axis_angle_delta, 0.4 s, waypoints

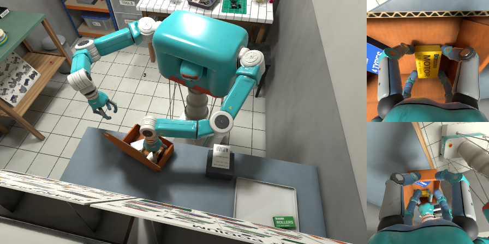R 491 -228 955, -8 21 -97, -64 74 21, 39, tips 0 -26 124, 27 0 123, 0 26 124, -27 0 124. L 522 21 810, 11 4 -99, -66 75 -5, 64, tips 0 39 122, 39 0 122, 0 -39 123, -39 0 123. Base. Camera 821 360 1747, -47 -27 -84, -48 88 -2

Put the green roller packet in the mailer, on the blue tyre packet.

right position: 0.0 0.0 0.0; gripper: 3.9; index: 0.0 0.0 0.0; middle: 0.0 0.0 0.0; ring: 0.0 0.0 0.0
left position: -0.3 1.1 6.4; rotation: 0.21 0.15 -0.97 1.5; gripper: 7.6; thumb: 0.0 0.6 0.1; index: 0.7 0.0 0.1; middle: 0.0 -0.6 0.0; ring: -0.7 0.0 0.0
base: 0.0 0.0 0.0
